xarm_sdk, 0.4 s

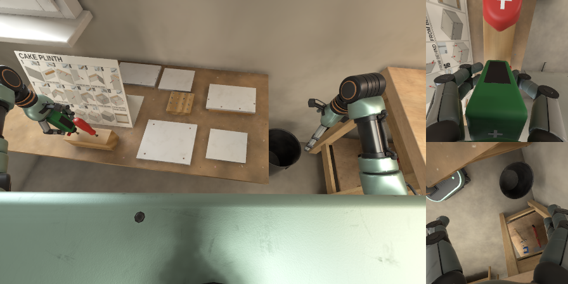R 444 -380 157, 4 -1 -100, 86 -50 4, 126, tips 0 -90 136, 12 89 137, -12 89 137. L 464 582 147, 1 -1 -100, -99 11 -1, 48, tips 0 34 146, 12 -32 146, -12 -32 146. Base. Camera 114 1 744, 42 0 -91, 1 -100 0
right.set_servo_cartesian([444.0, -380.3, 157.1, 177.7, -0.5, 59.9])
right.set_gripper_position(850)
right.move_thumb(0.0, -90.2, 135.5)
right.move_index(11.5, 88.7, 137.3)
right.move_middle(-11.5, 88.5, 137.3)
left.set_servo_cartesian([464.4, 582.0, 147.2, -179.3, -0.8, -96.6])
left.set_gripper_position(325)
left.move_thumb(0.0, 33.5, 145.6)
left.move_index(11.5, -31.6, 146.2)
left.move_middle(-11.5, -31.9, 146.2)
base.move(0.0, 0.0, 0.0)

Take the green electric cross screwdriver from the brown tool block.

right.set_servo_cartesian([444.0, -380.3, 157.1, 177.8, -0.5, 59.9])
right.move_thumb(0.0, -90.2, 135.6)
right.move_index(11.5, 88.7, 137.4)
right.move_middle(-11.5, 88.4, 137.5)
left.set_servo_cartesian([464.6, 582.1, 142.8, -179.3, -0.8, -96.6])
left.set_gripper_position(328)
left.move_thumb(0.0, 33.3, 145.9)
left.move_index(11.5, -32.0, 146.3)
left.move_middle(-11.5, -32.3, 146.2)
base.move(0.1, 0.1, 0.0)
